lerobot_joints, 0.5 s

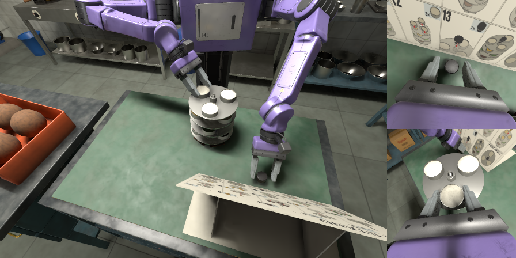R joints 116 63 68 133 -87 -48 -140, 465 -81 205, 46 54 -70, 76 -65 0, 55. L joints 109 7 31 67 -64 -27 -127, 721 116 47, 56 -10 -82, -18 -98 0, 56. Torso joints 690. Camera 979 -84 613, -63 -4 -78, -1 100 -5
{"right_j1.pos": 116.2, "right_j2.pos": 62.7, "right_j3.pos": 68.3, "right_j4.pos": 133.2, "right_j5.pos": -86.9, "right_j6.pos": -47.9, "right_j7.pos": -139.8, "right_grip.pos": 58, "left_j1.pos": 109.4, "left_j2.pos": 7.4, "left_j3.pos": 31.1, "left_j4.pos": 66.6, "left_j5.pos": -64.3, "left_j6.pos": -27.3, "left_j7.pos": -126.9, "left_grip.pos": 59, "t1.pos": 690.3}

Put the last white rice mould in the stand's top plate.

{"right_j1.pos": 115.9, "right_j2.pos": 62.6, "right_j3.pos": 68.0, "right_j4.pos": 133.3, "right_j5.pos": -87.9, "right_j6.pos": -47.6, "right_j7.pos": -139.5, "right_grip.pos": 48, "left_j1.pos": 108.2, "left_j2.pos": 6.7, "left_j3.pos": 30.3, "left_j4.pos": 65.8, "left_j5.pos": -65.1, "left_j6.pos": -26.1, "left_j7.pos": -126.4, "left_grip.pos": 59, "t1.pos": 690.3}
